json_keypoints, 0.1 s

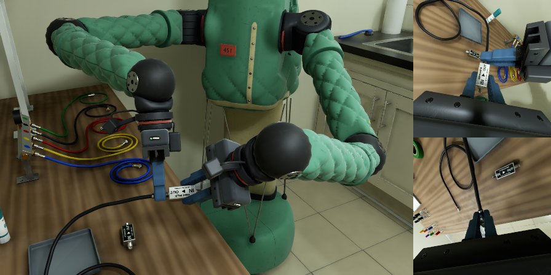R 961 62 136, 36 19 -91, -82 -41 -41, 10. L 943 113 139, -8 -80 -60, -71 -37 59, 24. Camera 1457 336 534, -84 -30 -45, -33 94 -1
{"right": {"points": [917.8, 39.3, 245.4, 973.7, 67.8, 142.0, 948.8, 55.3, 129.6]}, "left": {"points": [952.6, 209.1, 211.2, 927.1, 105.3, 152.5, 958.5, 121.7, 126.3]}}

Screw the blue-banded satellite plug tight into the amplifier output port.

{"right": {"points": [931.8, 47.8, 250.3, 969.8, 67.1, 137.7, 952.3, 58.3, 132.1]}, "left": {"points": [931.1, 197.3, 225.3, 931.8, 108.0, 144.6, 948.7, 116.7, 137.6]}}
